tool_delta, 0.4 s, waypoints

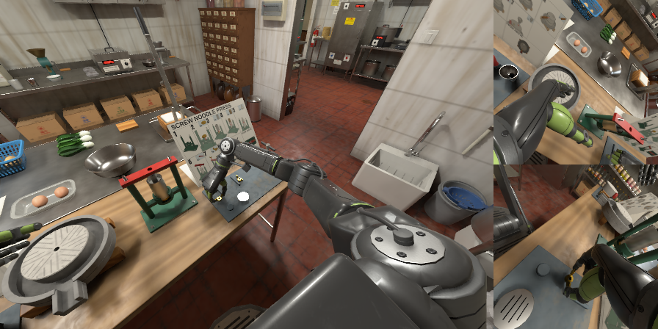R -120 574 421, 1 100 0, -70 0 -72, 26, tips 15 14 124, 16 67 125, 6 44 67, -10 40 59, -21 40 53. L -454 336 162, 42 46 78, 84 -51 -15, 96, tips 15 12 123, 21 -106 124, 4 -106 125, -13 -107 122, -28 -104 102. Base. Camera 606, 0 68 73, 100 0 0

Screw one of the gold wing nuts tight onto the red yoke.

R501500492500500500485t502522496i503481494m500501496r500502497l500502497 L500500500 B500500500
